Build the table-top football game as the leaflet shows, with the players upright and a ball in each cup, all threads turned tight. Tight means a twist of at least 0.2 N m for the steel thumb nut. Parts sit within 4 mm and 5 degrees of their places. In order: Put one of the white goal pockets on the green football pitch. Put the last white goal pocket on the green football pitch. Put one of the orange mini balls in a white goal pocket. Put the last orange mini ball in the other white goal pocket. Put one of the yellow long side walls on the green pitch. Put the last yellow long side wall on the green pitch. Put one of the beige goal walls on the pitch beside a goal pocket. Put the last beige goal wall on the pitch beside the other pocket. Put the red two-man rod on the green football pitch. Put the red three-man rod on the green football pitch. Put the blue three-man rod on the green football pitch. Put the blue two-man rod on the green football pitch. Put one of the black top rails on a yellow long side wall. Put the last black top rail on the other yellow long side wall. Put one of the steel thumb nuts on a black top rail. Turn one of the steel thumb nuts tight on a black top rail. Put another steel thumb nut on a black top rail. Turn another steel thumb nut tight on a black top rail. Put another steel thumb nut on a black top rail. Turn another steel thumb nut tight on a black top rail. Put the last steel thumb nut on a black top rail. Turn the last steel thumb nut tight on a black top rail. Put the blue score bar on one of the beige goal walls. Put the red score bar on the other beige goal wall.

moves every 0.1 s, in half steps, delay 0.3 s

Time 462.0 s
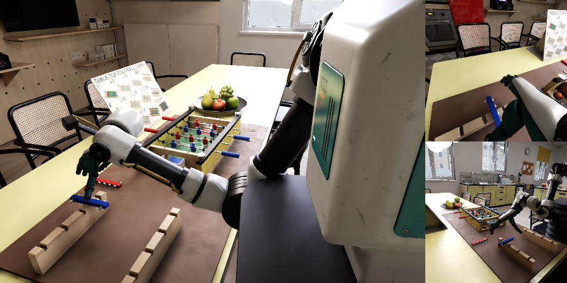C527 R415603394463586464447512584096t515469611i521624612m504625613r488623611l472618591e516591366

R503504502482454529500i500497502m500497502r500497502l500498502
R503502502484456525500t500501501
R503502502486460524500t500501501i500498502r500498501l500498502
R503500504488468521500t500503502
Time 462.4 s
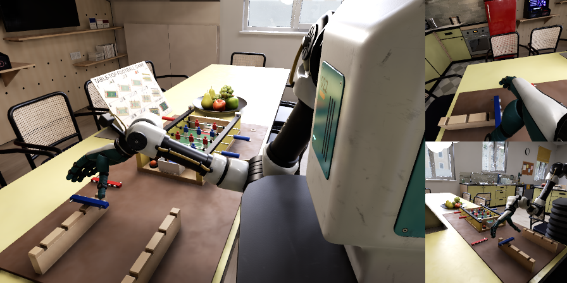C527 R416603393462574444422507562096t515473614i521619616m504619617r488620614l472616593e529591386

R501500503489474517500t500502501i500498501m500499501
R502498501492484510500t500501500i500499500
R500498500t500501500
hold
